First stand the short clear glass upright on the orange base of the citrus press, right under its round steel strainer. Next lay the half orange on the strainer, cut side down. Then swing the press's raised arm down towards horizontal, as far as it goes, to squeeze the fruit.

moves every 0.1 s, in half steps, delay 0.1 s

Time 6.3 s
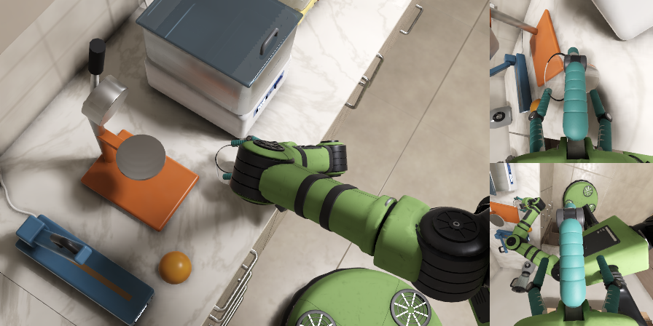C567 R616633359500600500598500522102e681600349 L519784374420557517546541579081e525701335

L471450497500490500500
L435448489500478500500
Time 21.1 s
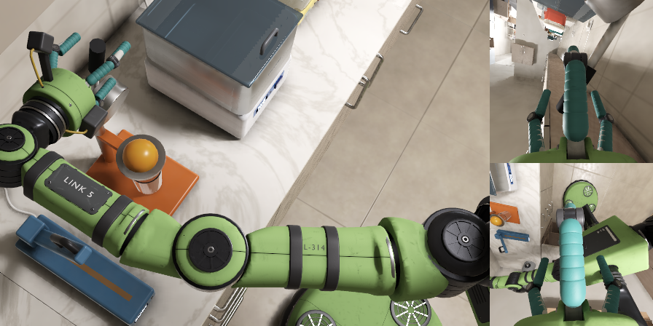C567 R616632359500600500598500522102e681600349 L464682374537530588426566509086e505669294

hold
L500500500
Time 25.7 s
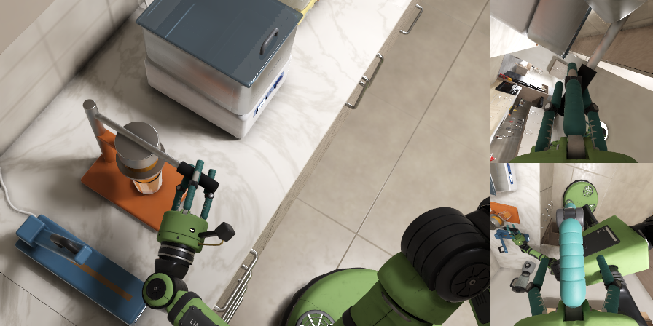C567 R616632359500600500598500522102e681600349 L500740351523492597413453516035e538718256

hold
L496514500502500506500
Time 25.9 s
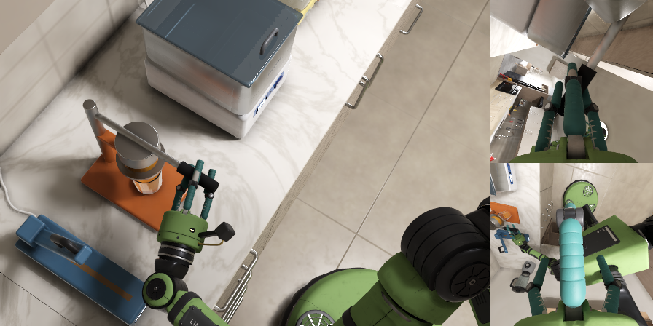C567 R616632359500600500598500522102e681600349 L500740351523492597413453516035e538718256

L495522498503500507500
L495524498
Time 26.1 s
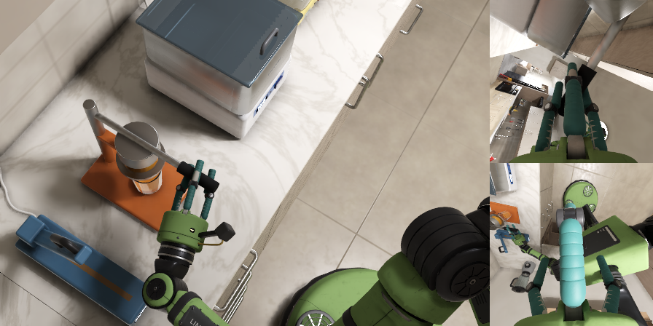C567 R617632359500600500598500522102e681600349 L500740351523491597413453516034e538719257

hold
hold
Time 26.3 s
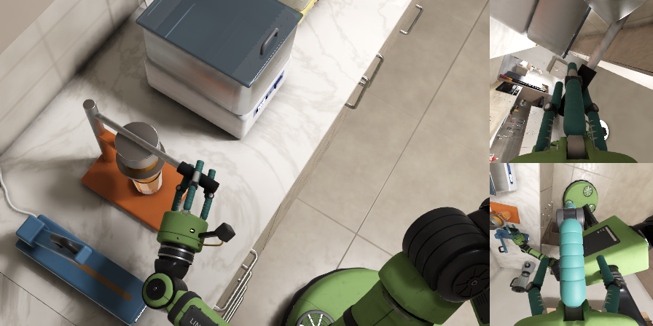C567 R617632359500600500598500522102e681600349 L500740351523491597414452516035e538719258

hold
hold
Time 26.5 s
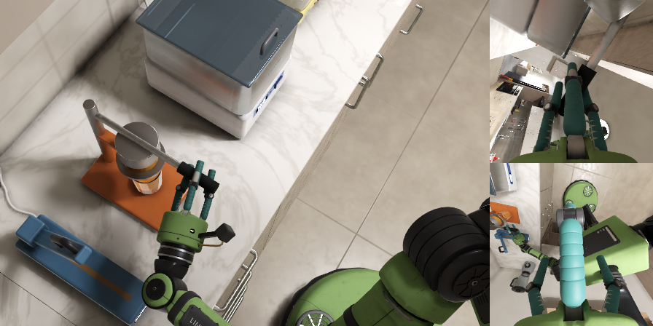C567 R617632359500600500598500522102e681600349 L500740351523490597414451516035e538719258

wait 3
L497516497497500503540
L497512497496500501540
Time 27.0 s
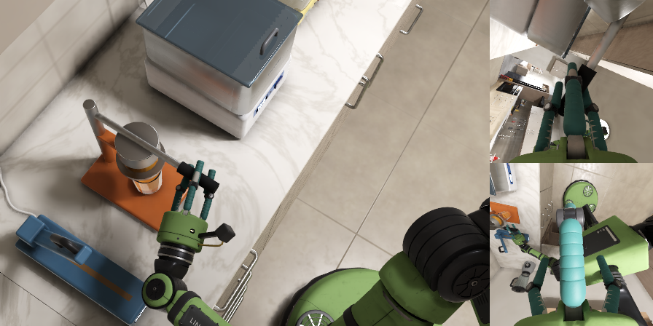C567 R617632359500600500598500522102e681600349 L500740351523490597414451516035e538719258

L497504497497500499537
L496490495499498496500
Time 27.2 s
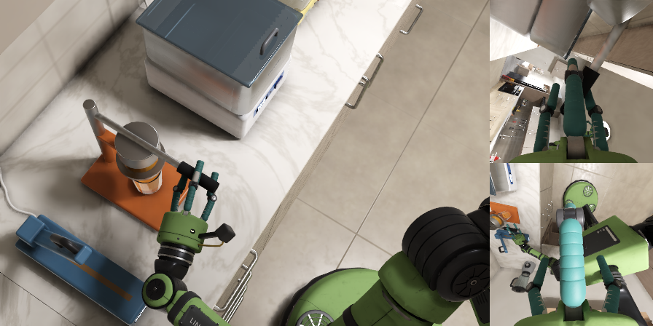C567 R616633359500600500598500522102e681600349 L500742351523493597414451517069e538719257

L496492478
L493496455
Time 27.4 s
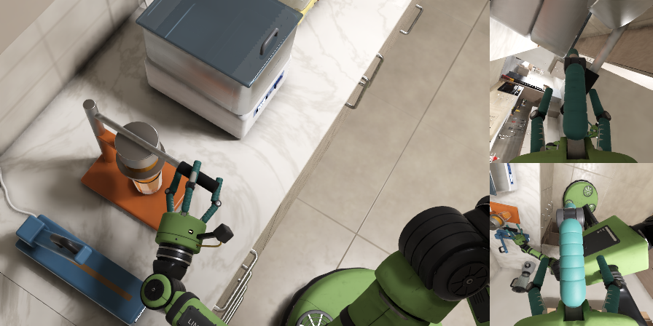C567 R616632359500600500598500522102e681600349 L499741351523493597414453517077e538718256

L486502432
L480506417
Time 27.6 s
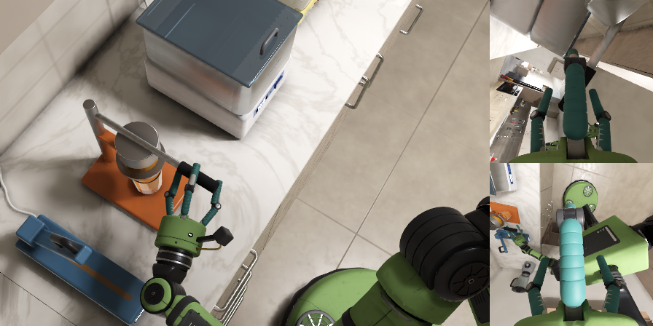C567 R616632359500600500598500522102e681600349 L499741347522493597413453517077e539717254

L479506414
L480506417
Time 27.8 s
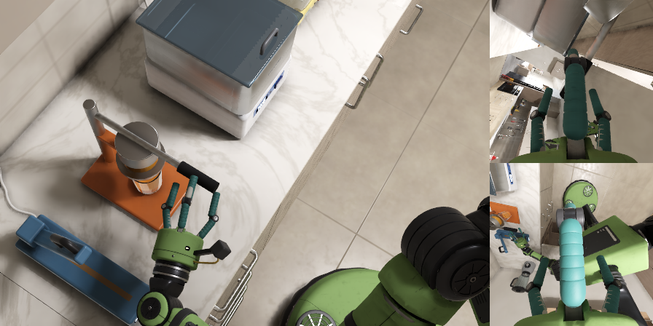C567 R616632359500600500598500522102e681600349 L497741339522493597413453516077e540716252

L484504433
L490502452
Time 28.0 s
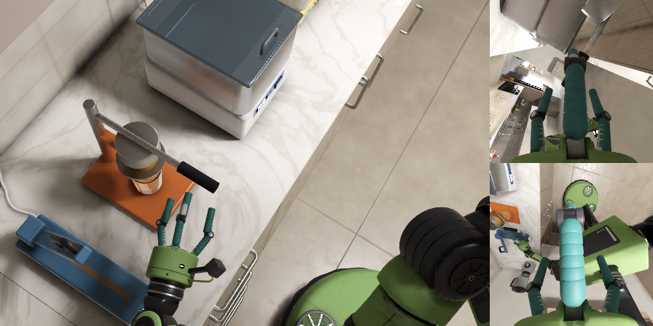C567 R616632359500600500598500522102e681600349 L495742332522493597413453516077e540715251

L494500474
hold
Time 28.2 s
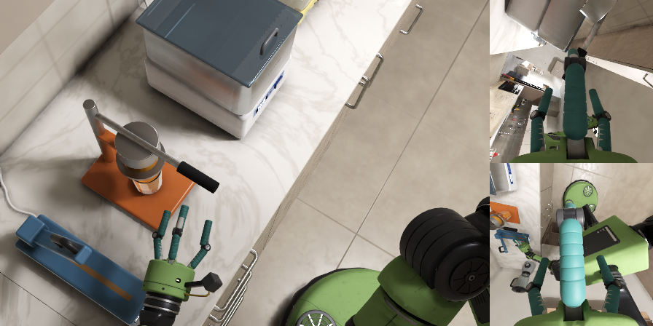C567 R616632359500600500598500522102e681600349 L494742328522493597413453516077e540714250

L499502498
hold
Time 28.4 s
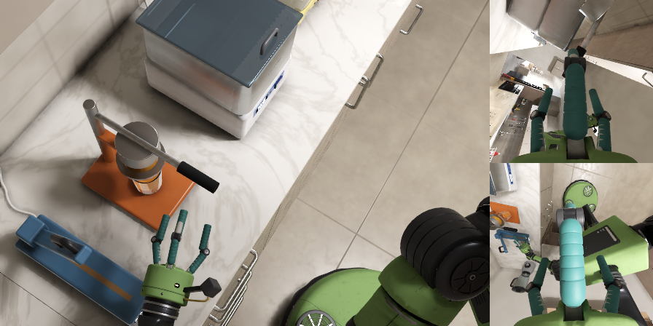C567 R616632359500600500598500522102e681600349 L494742327522493597413453516077e540714250

hold
L500500500
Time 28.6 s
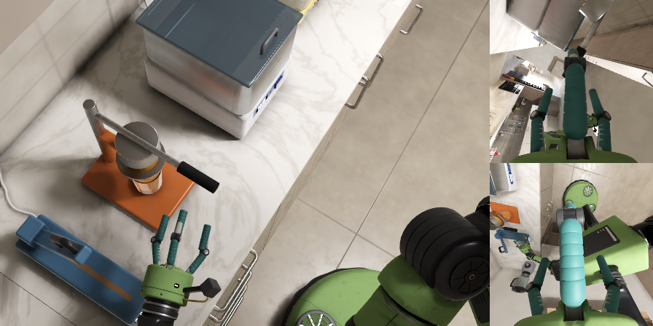C567 R616632359500600500598500522102e681600349 L494742327522493597413453516077e540714250

hold
hold
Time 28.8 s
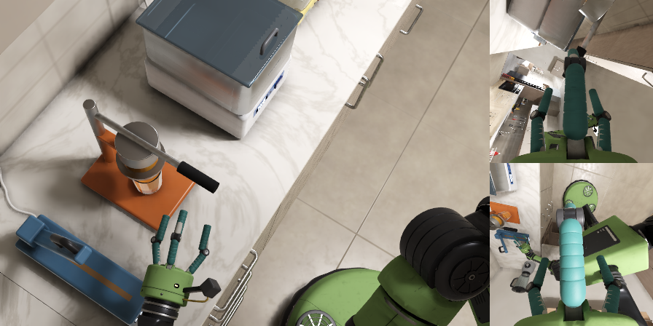C567 R616632359500600500598500522102e681600349 L494742327522493597413453516077e540714250

hold
hold
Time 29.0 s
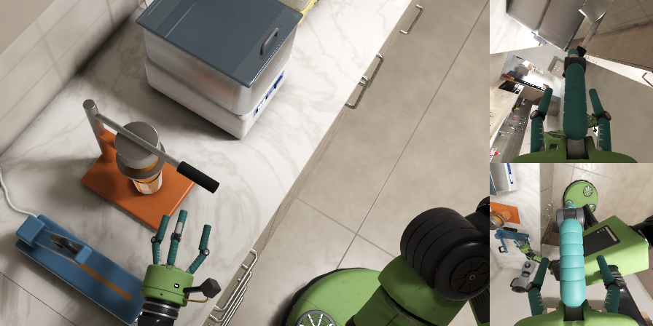C567 R616632359500600500598500522102e681600349 L494742327522493597413453517077e540714250

hold
hold
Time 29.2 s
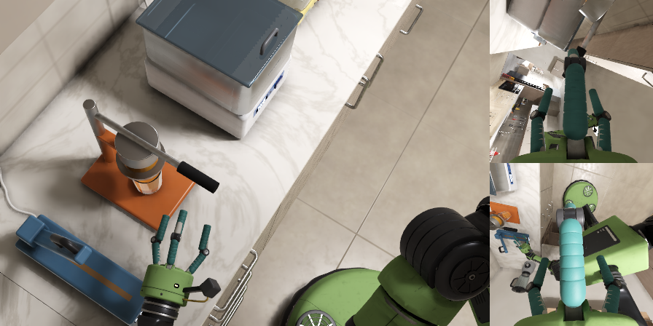C567 R616632359500600500598500522102e681600349 L494742327522493597413453517077e540714250

hold
hold
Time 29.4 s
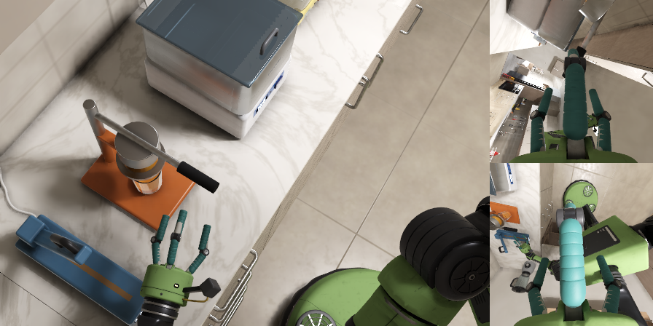C567 R616632359500600500598500522102e681600349 L494742327522493597413453517077e540714250

done
